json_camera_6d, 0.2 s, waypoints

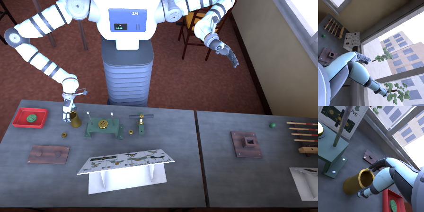R -506 51 1070, -13 54 83, -25 79 -55, 68, tips 13 -1 105, 20 80 106, 5 80 105. L 275 -193 743, -9 72 -69, -87 -40 -30, 81, tips 13 10 103, 18 -89 104, 3 -89 105. Base. Camera 1094, 13 -54 -83
{"right": {"position": [-0.506, 0.051, 1.070], "rotation": [0.960, 0.276, -0.033, -0.248, 0.795, -0.554], "gripper": 0.068, "thumb": [0.013, -0.001, 0.105], "index": [0.020, 0.080, 0.106], "middle": [0.005, 0.080, 0.105]}, "left": {"position": [0.275, -0.193, 0.743], "rotation": [0.489, -0.570, -0.660, -0.868, -0.396, -0.301], "gripper": 0.081, "thumb": [0.013, 0.010, 0.103], "index": [0.018, -0.089, 0.104], "middle": [0.003, -0.089, 0.105]}, "base": [0.000, 0.000, 0.000]}

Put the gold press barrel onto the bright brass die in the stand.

{"right": {"position": [-0.508, 0.058, 1.081], "rotation": [0.960, 0.277, -0.033, -0.248, 0.794, -0.556], "gripper": 0.061, "thumb": [0.013, 0.003, 0.104], "index": [0.020, 0.077, 0.105], "middle": [0.005, 0.075, 0.105]}, "left": {"position": [0.274, -0.193, 0.743], "rotation": [0.490, -0.570, -0.659, -0.867, -0.396, -0.302], "gripper": 0.081, "thumb": [0.013, 0.010, 0.103], "index": [0.018, -0.089, 0.104], "middle": [0.003, -0.089, 0.105]}, "base": [0.000, 0.000, 0.000]}
